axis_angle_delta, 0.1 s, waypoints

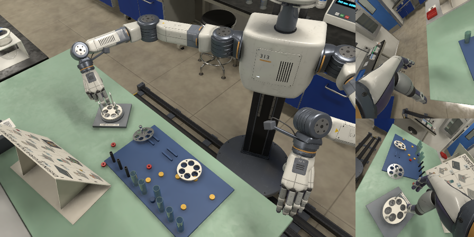R 367 -662 148, -5 8 -100, 72 70 2, 46, tips 15 16 125, 24 77 126, 6 78 125, -10 40 66, -21 39 60. L 608 112 230, 0 0 -100, -100 0 0, 96, tips 15 12 123, 21 -106 124, 4 -106 125, -13 -107 122, -28 -104 102. Base. Camera 1084 14 1008, -61 -28 -74, -37 93 -6

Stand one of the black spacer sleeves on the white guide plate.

right position: 5.5 3.5 0.1; rotation: -0.16 -0.38 -0.91 2.0; gripper: 2.7; thumb: 0.0 1.1 0.0; index: 0.0 -1.0 0.0; middle: 0.0 -0.9 0.0; ring: 0.0 0.0 0.1; little: 0.1 0.0 0.0
left position: 0.0 0.0 0.0
base: 0.0 0.0 0.0
